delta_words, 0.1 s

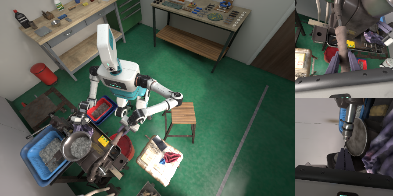R -620 954 246, -30 41 -86, 27 90 33, 2. L -268 947 281, -61 77 -20, -76 -50 43, 30. Base. Camera 1175, -6 85 52, 100 7 0

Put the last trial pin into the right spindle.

R right 4 near 4 tipaway 0 close 2 L left 2 away 1 tipaway 0 close 10 B500500500
